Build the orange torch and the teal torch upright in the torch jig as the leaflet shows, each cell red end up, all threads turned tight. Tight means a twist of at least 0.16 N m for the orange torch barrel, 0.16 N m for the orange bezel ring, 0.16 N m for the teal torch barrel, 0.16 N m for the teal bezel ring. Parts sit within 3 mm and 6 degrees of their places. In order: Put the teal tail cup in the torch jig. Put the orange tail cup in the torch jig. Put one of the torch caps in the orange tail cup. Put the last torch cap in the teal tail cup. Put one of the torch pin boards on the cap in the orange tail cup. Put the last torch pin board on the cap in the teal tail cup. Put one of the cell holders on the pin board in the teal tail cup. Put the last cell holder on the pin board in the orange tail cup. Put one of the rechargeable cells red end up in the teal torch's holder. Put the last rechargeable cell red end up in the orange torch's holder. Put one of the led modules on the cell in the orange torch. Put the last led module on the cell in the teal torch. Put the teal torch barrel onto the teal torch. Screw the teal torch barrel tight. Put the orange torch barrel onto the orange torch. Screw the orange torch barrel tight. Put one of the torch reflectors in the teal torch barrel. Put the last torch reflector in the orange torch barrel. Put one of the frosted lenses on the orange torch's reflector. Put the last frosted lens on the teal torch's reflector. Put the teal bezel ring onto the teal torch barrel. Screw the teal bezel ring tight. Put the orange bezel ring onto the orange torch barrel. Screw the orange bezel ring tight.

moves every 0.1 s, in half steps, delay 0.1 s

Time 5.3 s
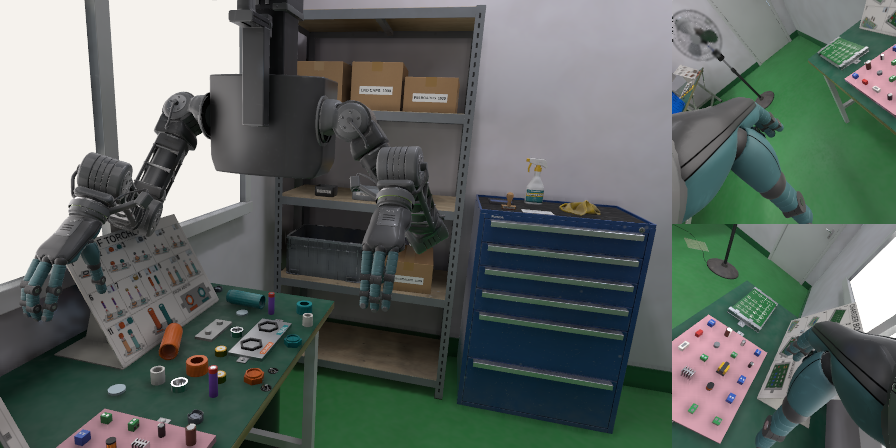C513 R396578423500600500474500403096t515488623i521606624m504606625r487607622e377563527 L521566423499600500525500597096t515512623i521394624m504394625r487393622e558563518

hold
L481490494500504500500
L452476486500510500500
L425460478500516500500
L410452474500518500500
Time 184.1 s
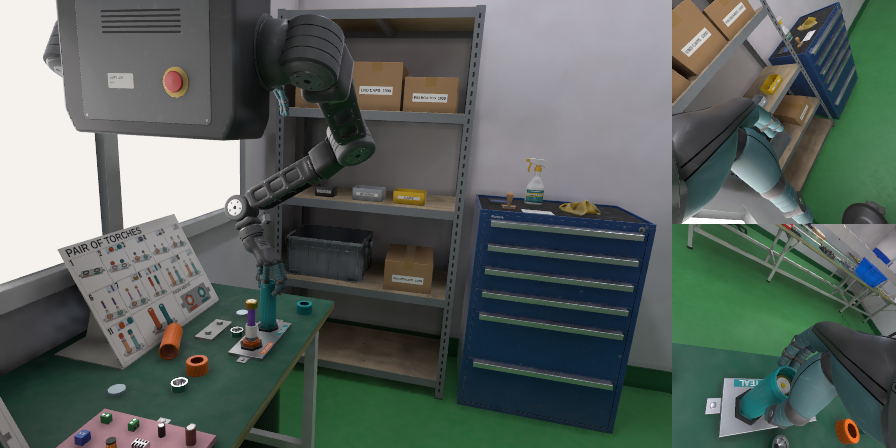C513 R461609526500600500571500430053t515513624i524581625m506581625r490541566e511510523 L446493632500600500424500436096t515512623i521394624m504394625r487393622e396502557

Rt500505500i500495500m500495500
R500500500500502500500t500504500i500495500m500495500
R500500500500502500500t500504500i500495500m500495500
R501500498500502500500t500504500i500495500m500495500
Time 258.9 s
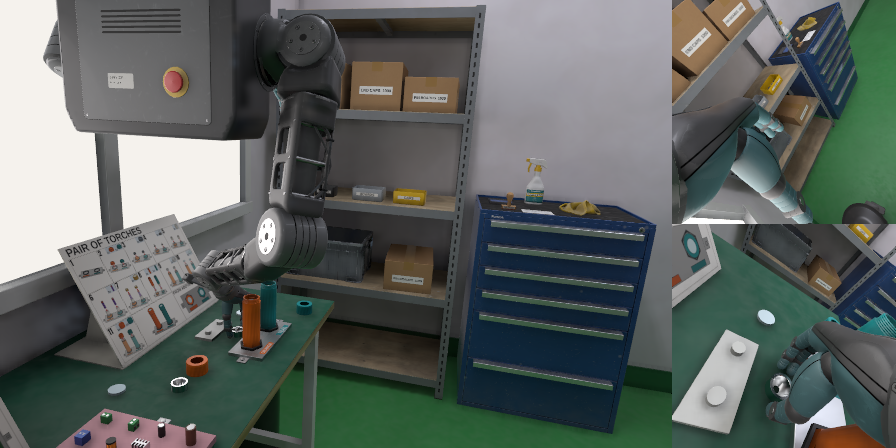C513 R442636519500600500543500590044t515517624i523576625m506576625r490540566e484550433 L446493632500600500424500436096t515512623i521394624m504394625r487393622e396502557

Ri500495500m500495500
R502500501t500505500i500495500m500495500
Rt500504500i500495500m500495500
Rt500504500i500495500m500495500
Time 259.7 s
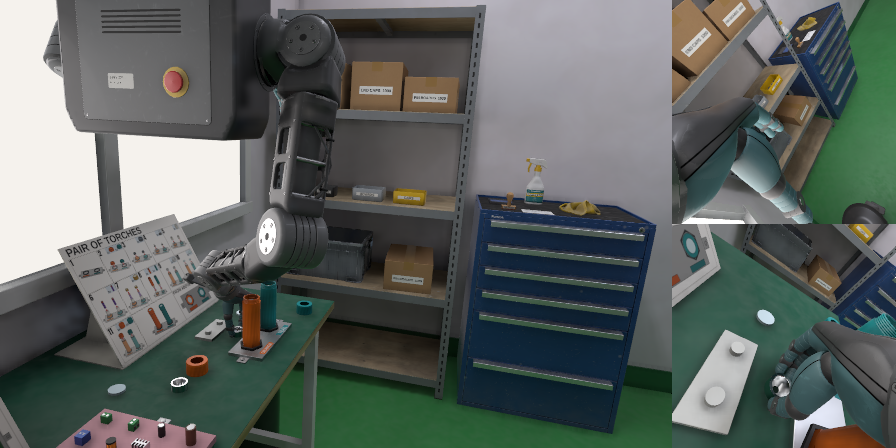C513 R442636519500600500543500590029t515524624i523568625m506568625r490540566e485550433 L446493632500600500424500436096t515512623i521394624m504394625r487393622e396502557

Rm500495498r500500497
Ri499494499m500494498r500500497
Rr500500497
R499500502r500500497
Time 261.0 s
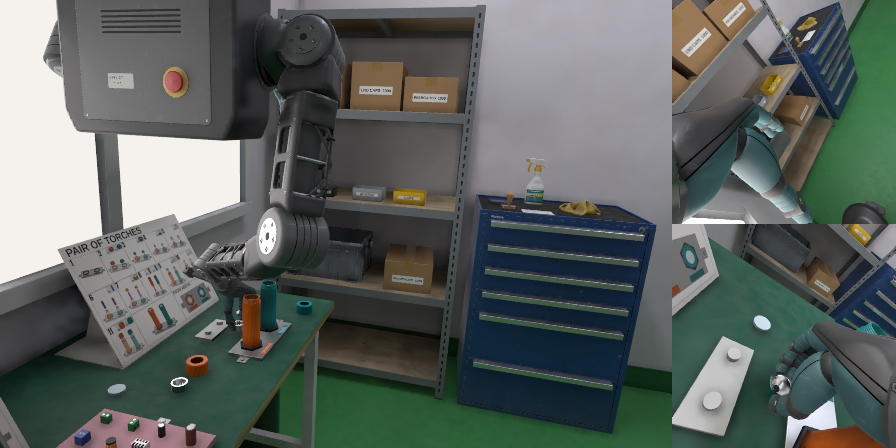C513 R442628519500600500543500590027t515526624i524568625m506568625r490542557e486549429 L446493632500600500424500436096t515512623i521394624m504394625r487393622e396502557

R501402502e529498492
R500400500e526498497
R502400501e512496493
R508406502500506500500e500498492
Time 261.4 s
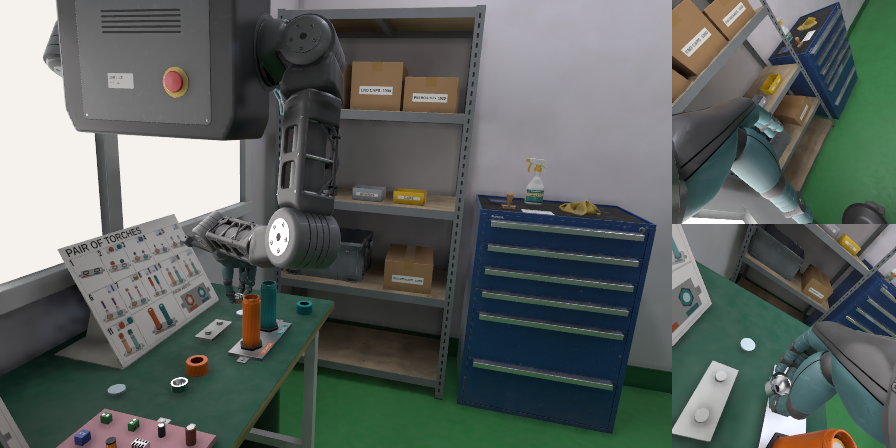C513 R442607520500600500543500590027t515526624i524568625m506568625r490543556e490548427 L446493632500600500424500436096t515512623i521394624m504394625r487393622e396502557

R534426512500518500500e512504510
R562450524500532500500e518508524
R580482534500540500500e529510537
R578508531498542499500e520510533
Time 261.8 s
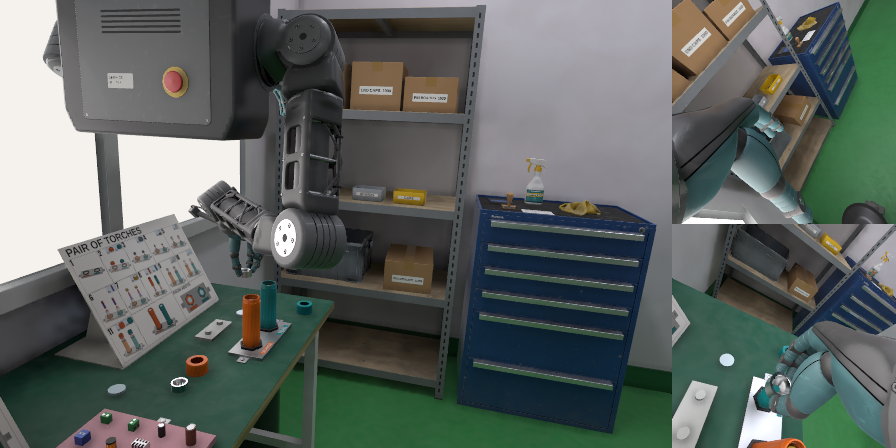C513 R451594523500600501556500583027t515526624i524568625m506568625r490543556e494549431 L446493632500600500424500436096t515512623i521394624m504394625r487393622e396502557

R560526524498530499500
R532534513500518500500
R512524503
R504510501
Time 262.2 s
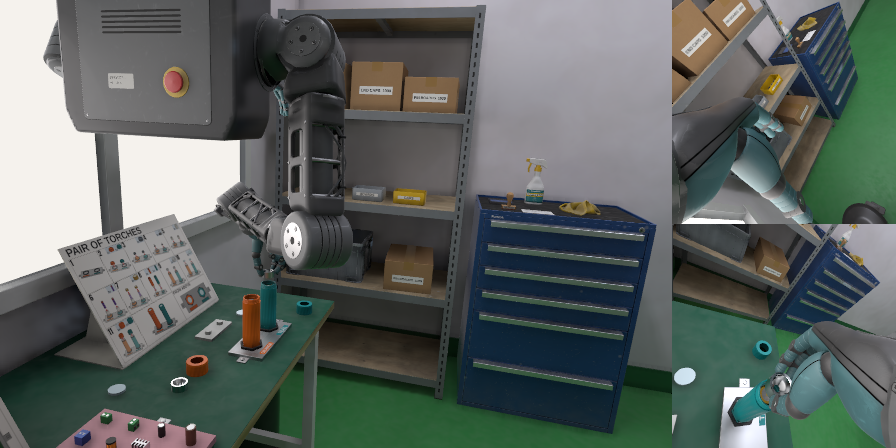C513 R461598527500600500570500571027t515526624i524568625m506568625r490543556e495550433 L446493632500600500424500436096t515512623i521394624m504394625r487393622e396502557

hold
hold
hold
R499504498502500501500
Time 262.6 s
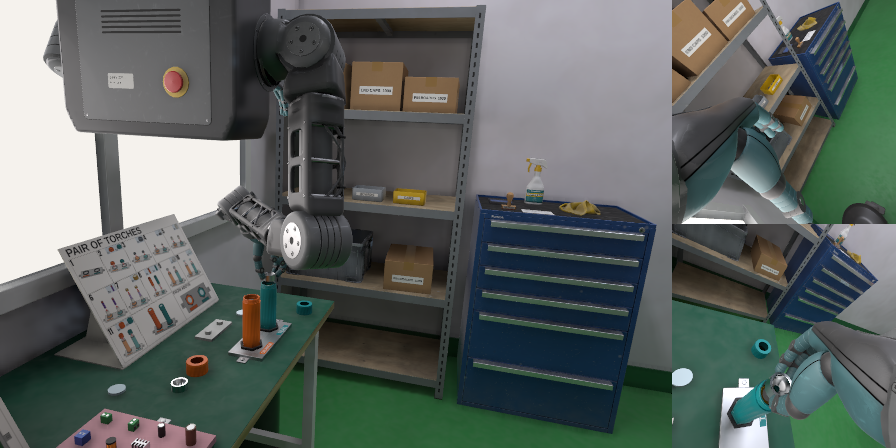C513 R461599527500600500571500570027t515526624i524568625m506568625r490543556e495550433 L446493632500600500424500436096t515512623i521394624m504394625r487393622e396502557

R499508496504502501500t502511497i499494498
R499512496
R500512500
R499512502
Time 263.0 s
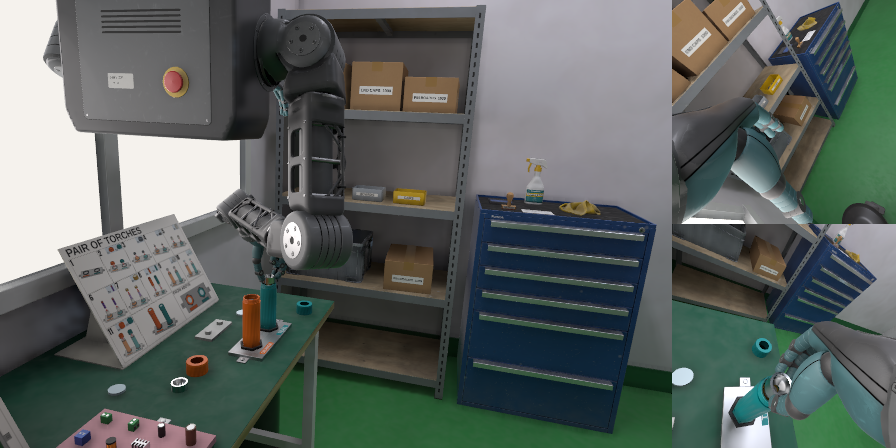C513 R461601527499600502572499570027t516526624i523568625m506568625r490543556e495550432 L446493632500600500424500436096t515512623i521394624m504394625r487393622e396502557

R499510502
hold
R500502500
hold
hold
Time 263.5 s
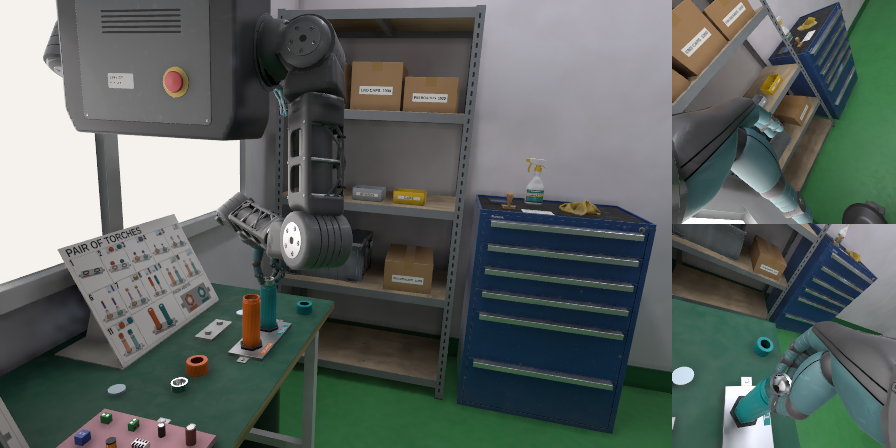C513 R461603527499600502572499570027t516525624i523568625m506567625r490543556e495550433 L446493632500600500424500436096t515512623i521394624m504394625r487393622e396502557

Rt501506499i500497499m500498499
Rt500501500i500500501m500499500
Rt500498500i500502500m500502500
Rt500496500i500504500m500504500
Rt500493500i500508500m500509500r500499502
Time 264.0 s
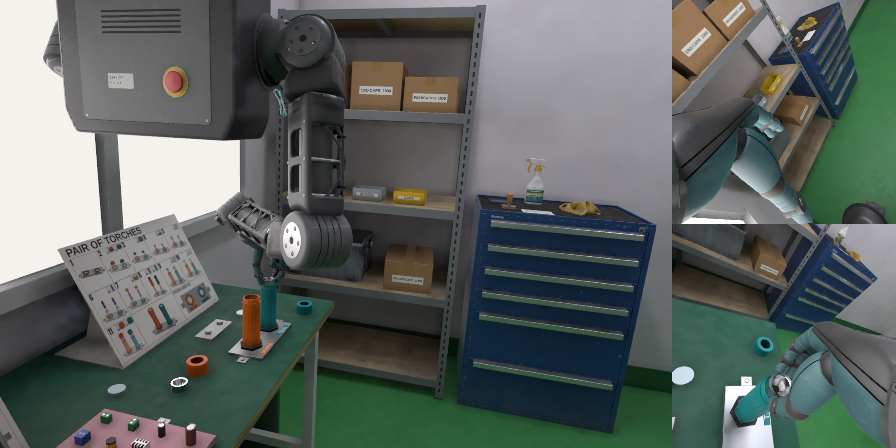C513 R461603527499600502572499570032t516523624i524570625m506569625r490543556e495550433 L446493632500600500424500436096t515512623i521394624m504394625r487393622e396502557

Rt500493500i500507500m500508500r500499505
Rt499496500r500499505
Rr500499506
Rr500499505
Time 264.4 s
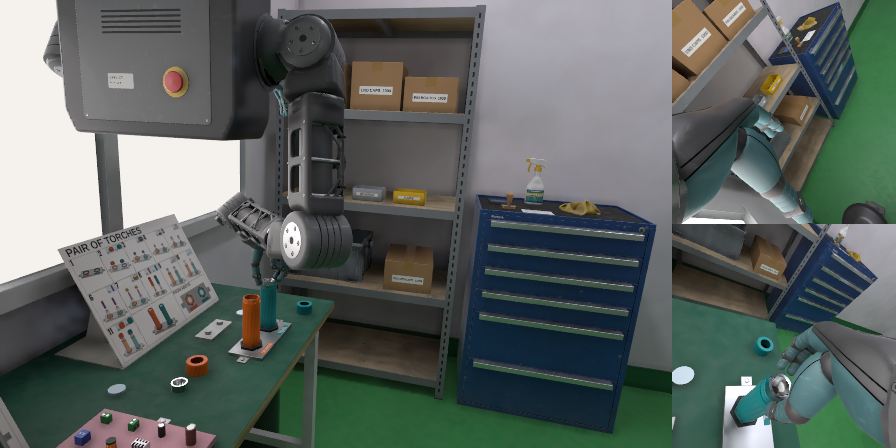C513 R461603527499600502572499570045t515517624i524576625m506577625r490541561e495550433 L446493632500600500424500436096t515512623i521394624m504394625r487393622e396502557

Rr500499504
hold
Rr500500501
R495488494500494500500r500500501
R485466485500484500500
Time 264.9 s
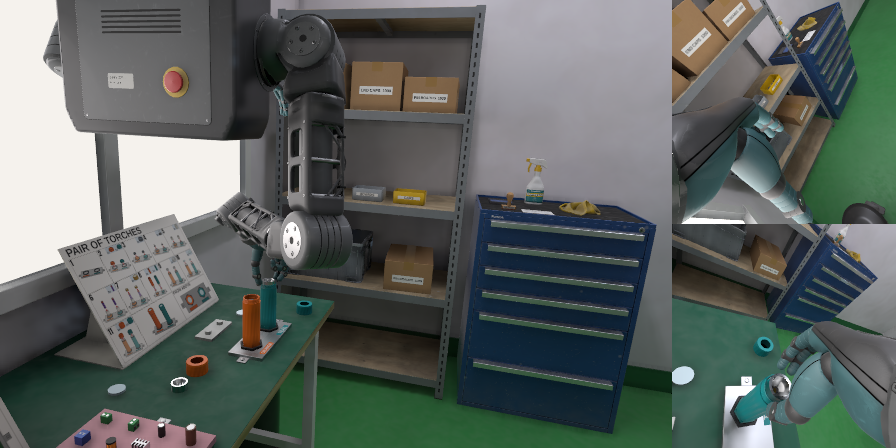C513 R461603527499600502572499570045t515517624i524577625m506577625r490540565e495550433 L446493632500600500424500436096t515512623i521394624m504394625r487393622e396502557

R469462470501464498500
R449480452499442498500e558484479
R439498439499426498500e574480482
R433502435498422499500e576480489
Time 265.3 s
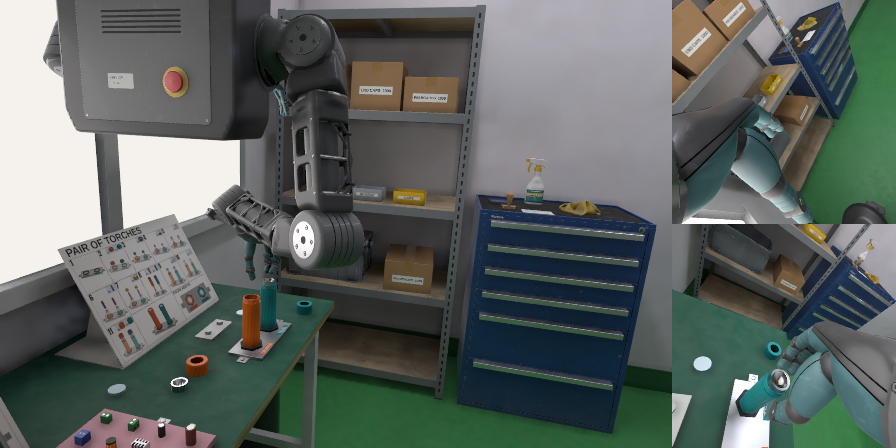C513 R453597519500600501547499588045t515517624i524577625m506577625r490540566e505547428 L446493632500600500424500436096t515512623i521394624m504394625r487393622e396502557

R433506431499422502500
R433512422499424502500
R442522414498432499500
R451534411498444499500
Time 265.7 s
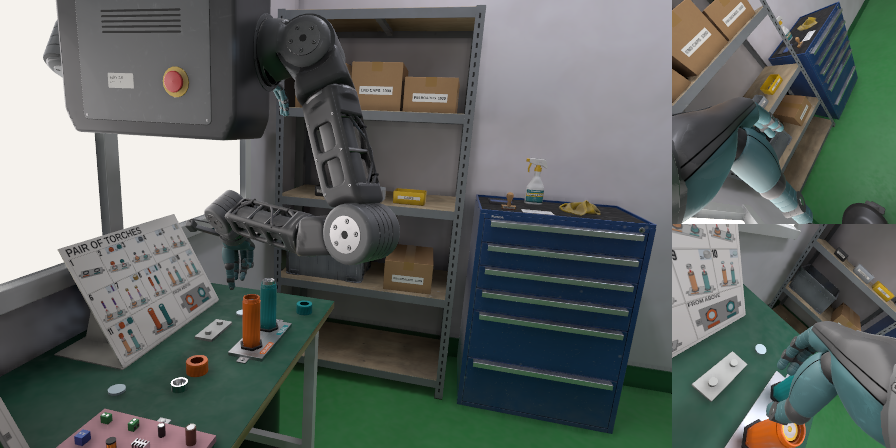C513 R440599504500600501494499600045t515517624i524577625m506577625r490540566e518543427 L446493632500600500424500436096t515512623i521394624m504394625r487393622e396502557

R460544407499456502500e530484490
R468550403499468502500e523484486
R473552405500474500500
R473552405500476500500
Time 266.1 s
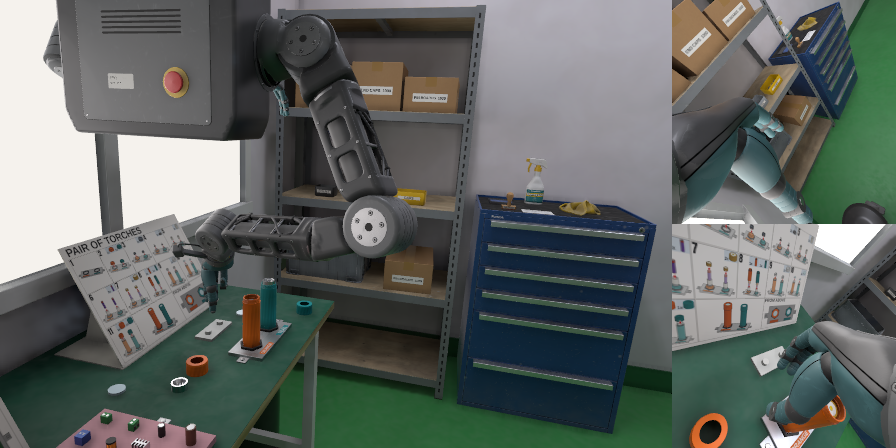C513 R432608485500600501466499594045t515517624i524577625m506577625r490540566e522539424 L446493632500600500424500436096t515512623i521394624m504394625r487393622e396502557

R475552405498474499500
R475550405498474501500
R478546417499478502500
R481538430500482500500e493500494
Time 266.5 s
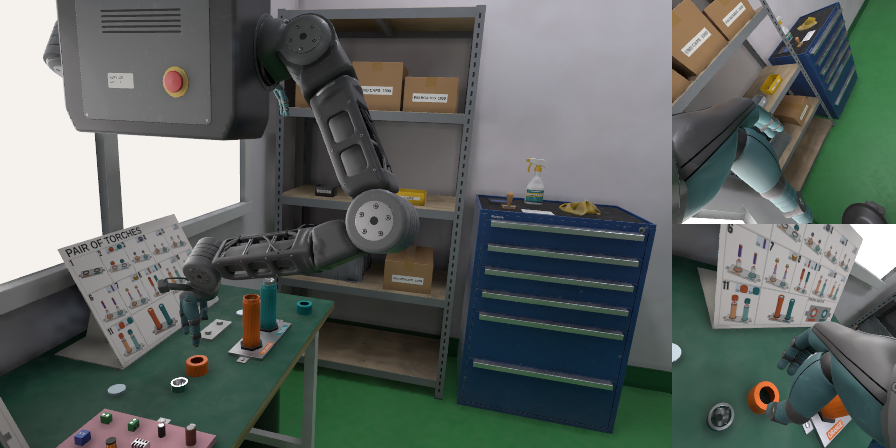C513 R427618466500600500449500586045t515517624i524577625m506577625r490540566e522538420 L446493632500600500424500436096t515512623i521394624m504394625r487393622e396502557

R487526452500488500500
R493512479
hold
hold
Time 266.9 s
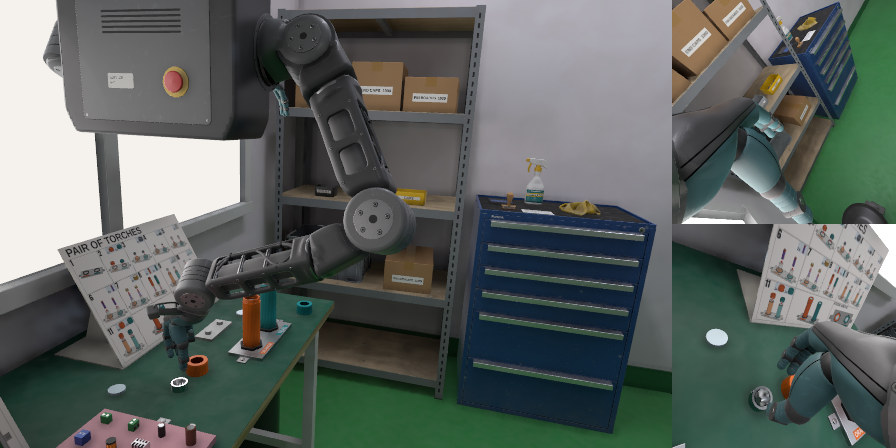C513 R425623457500600501443500582045t515517624i524577625m506577625r490540566e521538420 L446493632500600500424500436096t515512623i521394624m504394625r487393622e396502557

hold
R501522502
R499542502
R499548502
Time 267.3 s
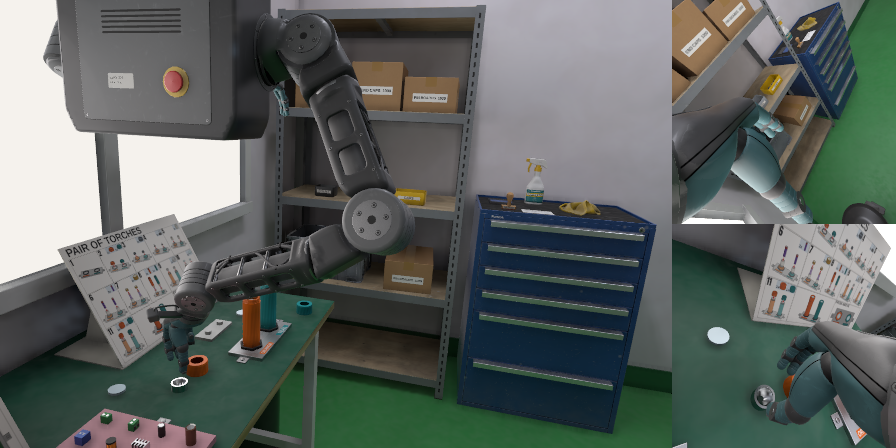C513 R425627457500600500443500582045t515517624i524577625m506577625r490540566e519539420 L446493632500600500424500436096t515512623i521394624m504394625r487393622e396502557

R499542502
R500538500
R500532500
R500520500
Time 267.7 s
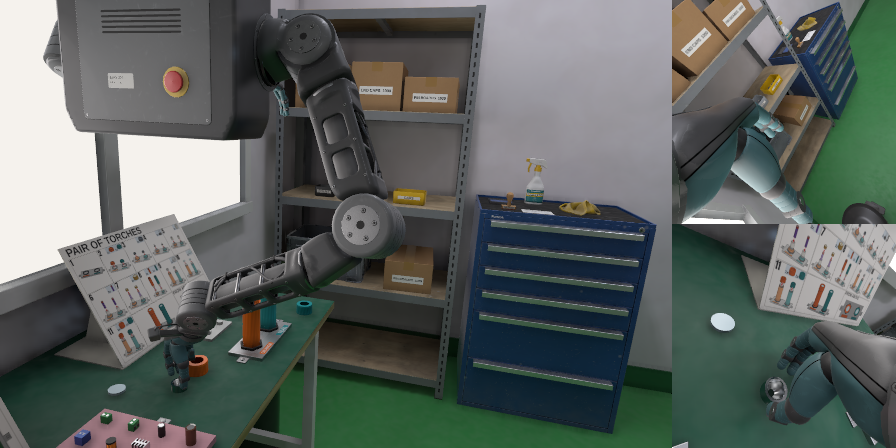C513 R425635457500600500443500582045t515517624i524577625m506577625r490540566e516541421 L446493632500600500424500436096t515512623i521394624m504394625r487393622e396502557

hold
hold
hold
Rt500505500i500495500m500496500
hold
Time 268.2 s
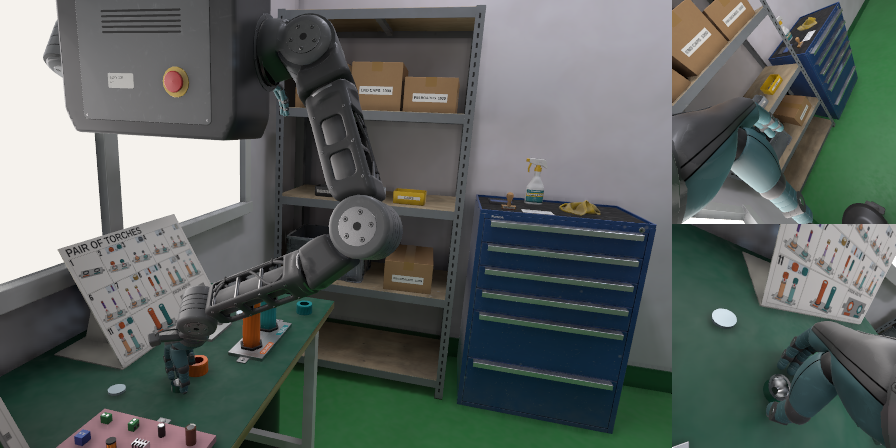C513 R425636458500600500443500582045t515517624i524577625m506577625r490540566e516541421 L446493632500600500424500436096t515512623i521394624m504394625r487393622e396502557

Rm500496500
Rt500504500i500496500m500496500
Ri500496500m500496500
Rt500504500i500496500m500496500
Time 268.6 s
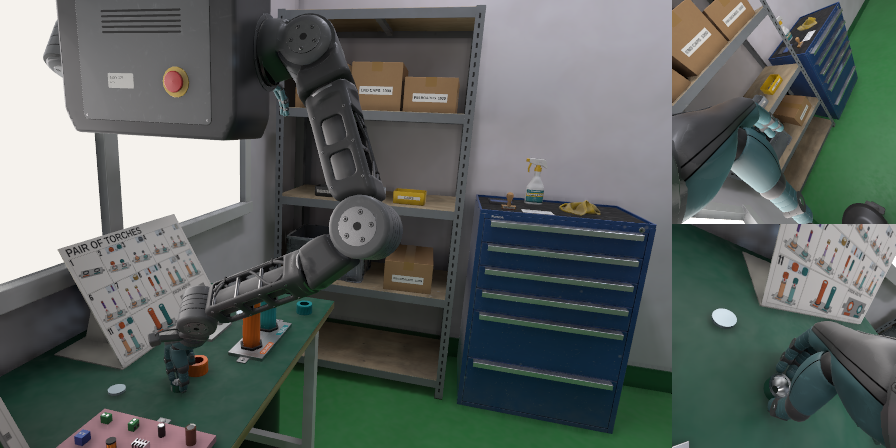C513 R425636458500600500443500582032t515523624i524570625m506571625r490540566e516541421 L446493632500600500424500436096t515512623i521394624m504394625r487393622e396502557

Rt500504500i500496500m500496500
Rt500499500i500501500m500496500
Ri500501500m500496500
Rt500503500i500498500m499500500
Rt501510498i500495499m500499499r500500498
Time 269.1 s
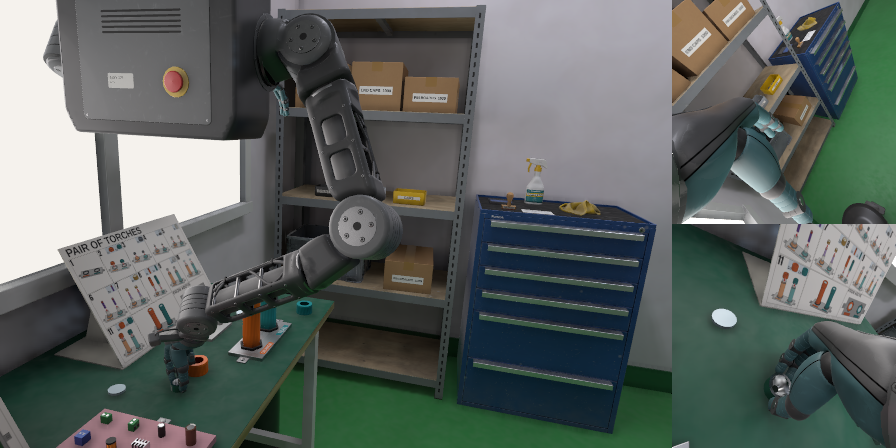C513 R425636458500600500443500582031t515522625i524569625m506567625r490540566e516541421 L446493632500600500424500436096t515512623i521394624m504394625r487393622e396502557

Rr500500497
Rt500507499
Rt500506499m500497499r500500497
Rt500507499i499495499m500496499r500500497
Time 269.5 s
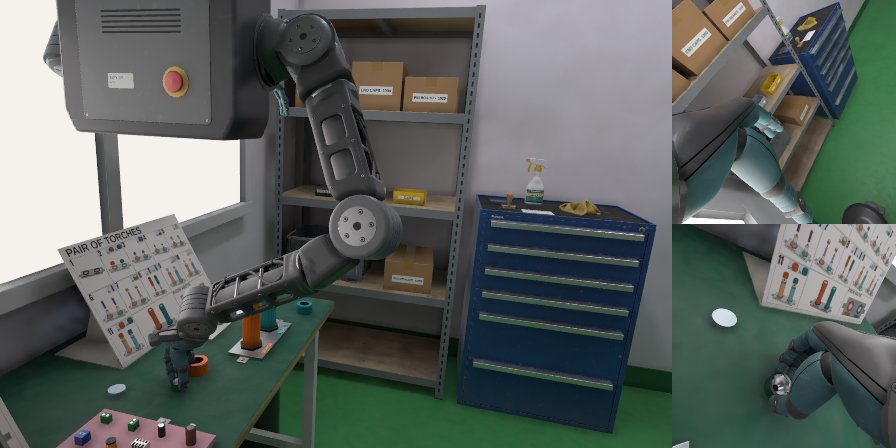C513 R425636457500600500443500582028t515525624i524568625m506568625r490540563e516541421 L446493632500600500424500436096t515512623i521394624m504394625r487393622e396502557

Rt501508498
Rt501509498i499495499r500500497
hold
Rr500501497
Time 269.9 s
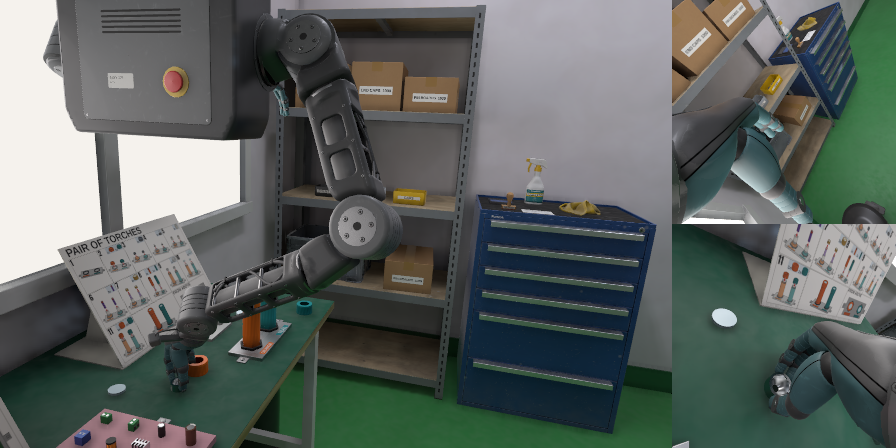C513 R425636457500600500443500582027t515525624i524568625m506567625r490540560e516541421 L446493632500600500424500436096t515512623i521394624m504394625r487393622e396502557

R500498500i499494499
R500478500t501509498m500496499r500501498
R502446501500498500500t501510498r500501499
R509420511500492500500r500501499e544482505
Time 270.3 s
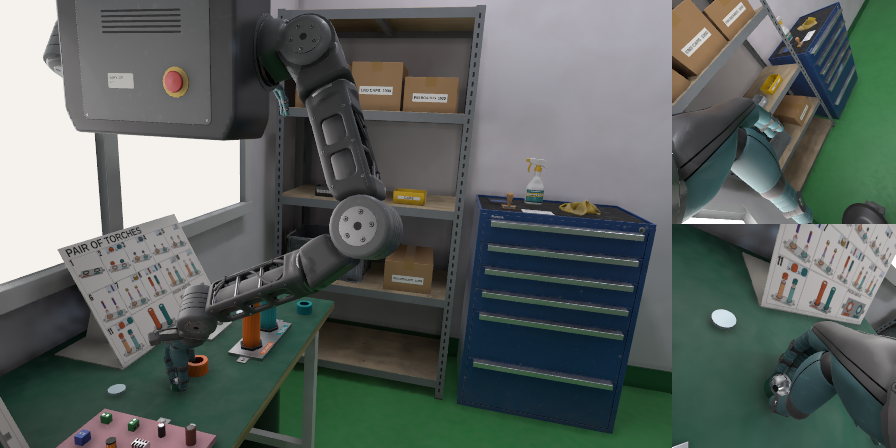C513 R425634458500600500443500582027t515525624i524568625m506567625r490541557e516541421 L446493632500600500424500436096t515512623i521394624m504394625r487393622e396502557

R522410531500486500500r500501499e560482522
R538418557500476500500t501511497m500495498r500501499
R547432574500468500500t501512497i499493498
R555444585500462500500
